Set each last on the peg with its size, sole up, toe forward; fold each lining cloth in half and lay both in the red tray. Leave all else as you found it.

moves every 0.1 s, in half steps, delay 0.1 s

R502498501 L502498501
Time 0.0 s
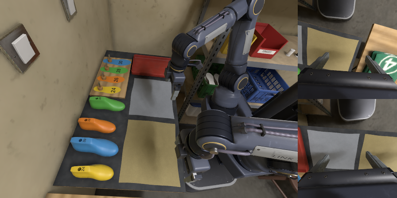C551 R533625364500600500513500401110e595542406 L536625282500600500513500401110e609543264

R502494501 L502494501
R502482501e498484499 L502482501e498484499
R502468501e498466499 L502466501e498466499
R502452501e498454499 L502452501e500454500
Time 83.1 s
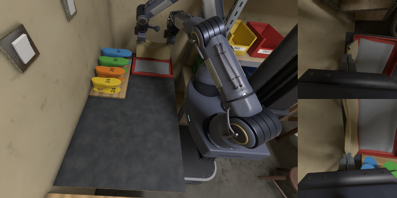C551 R495627471501589545498545411002e549524421 L539627469501589545498545411002e552556368

hold
hold
hold
hold
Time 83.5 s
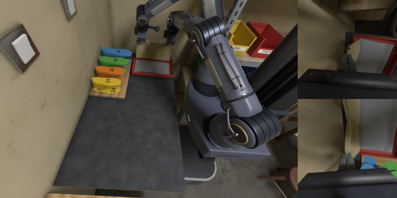C551 R495627471501589545498545411002e549524421 L538627469501589545498545411002e552556368

hold
hold
hold
hold
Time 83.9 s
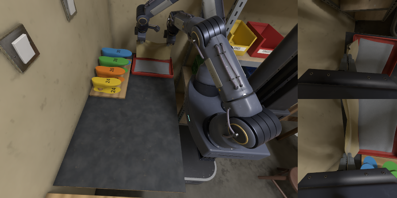C551 R495627471501589545498545411002e549524421 L538627469501589545498545411002e552556368

hold
R502518494 L506518495502500501500
R503538490 L507538492
R502548486 L505550485502502501500
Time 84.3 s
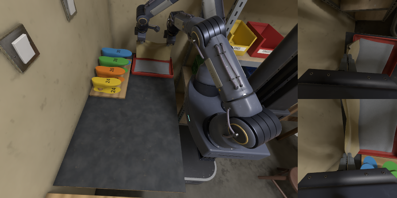C551 R495629470501589545498545411002e548524421 L539628469501589545498545411002e552556367

R500548479500502500500 L504550480
R501546471 L505546472
R501542465 L503544465
R502540461 L502542461
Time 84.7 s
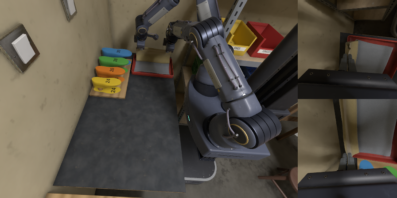C551 R494639467502589545497545411002e541528418 L539639465502589546497546411002e550556367

R502540461 L502542461
R500540460 L500540460
R500536460 L500538460
R501536456 L501538456e481500488
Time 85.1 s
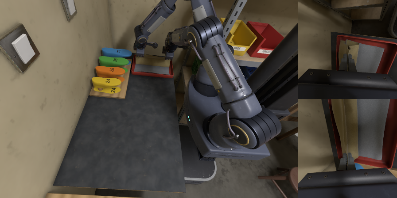C551 R494648459502589545497545411002e535532413 L539648458501589546497546411002e547555364

R502532454 L502534454e481498486
R499532451 L500532452
R499528451 L500530452
R499524456 L500526454
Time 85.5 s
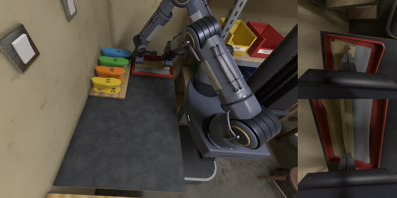C551 R494656450502589545497545411002e530536406 L539656448502589546497546411002e544554361

R500520460500500500520 L501522458500500500520
R501512475 L501512475
hold
hold
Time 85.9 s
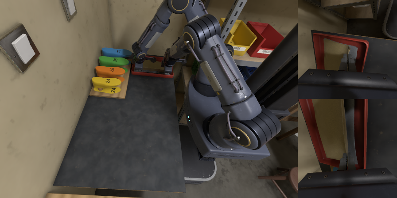C551 R494660442502589545497545411002e527539400 L539660441502589546497546411002e542553359

hold
hold
R503496497 L501496496497500501500
R503478484496500501500 L501480484494500500500
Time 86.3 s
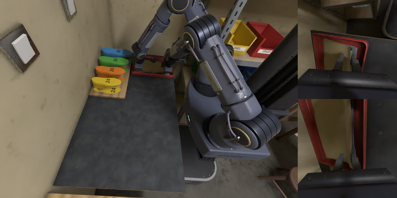C551 R494660442502589545497545411022e527539400 L539660441502589546497546411022e542553359

R501460471489500501500 L501460471489500501500
R500448460485500502500 L500448460485500500500
R500444454483500501540 L500444454483500501540
R500438441483500501540 L499440443483500501540
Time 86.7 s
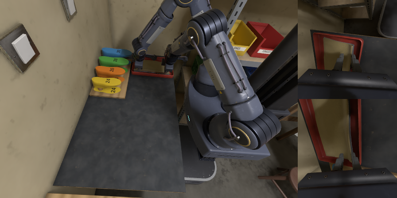C551 R493654437501592539497539408022e533533404 L538654436501592540497540408022e544547355

R500432433485500500540 L500434433485500502540
R499426422485500500540 L500426420485500500540
R499424418485500500540 L501424416485500500540
R498426413485500502540 L500424414483500501540e510450428
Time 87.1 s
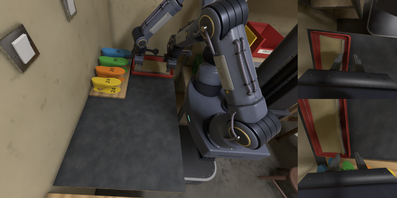C551 R493640424501596528496528404051e544524408 L538640422501596529497529404040e547535345

R499432416485500500540 L499432416483500501540e511456430
R501474437490500499540 L499474437487500500540e506476460
R500512460494500500529 L500514460492500500539
R502522482 L500524481
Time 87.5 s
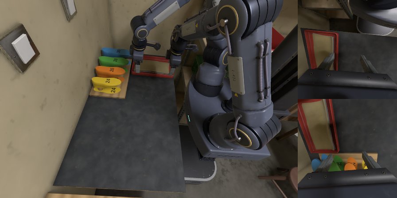C551 R492628407501598519497519402095e551520408 L538628406500598519497519402085e550526332

R502508494
R503500499
hold
L503498499
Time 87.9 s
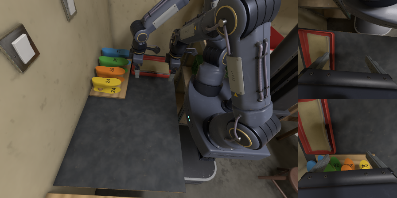C551 R492631405501598518497518402110e550521407 L537631404500598518497518402110e549526332

hold
hold
hold
hold
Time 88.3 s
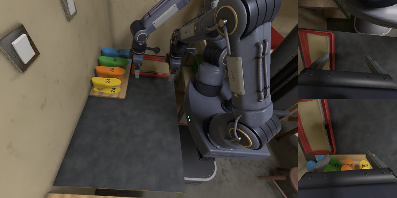C551 R492631405501598518497518402110e550521407 L537631404500598518497518402110e549526332

hold
hold
hold
hold
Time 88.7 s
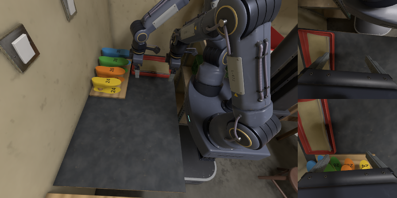C551 R492631405501598518497518402110e550521407 L537631404500598518497518402110e549526332

done
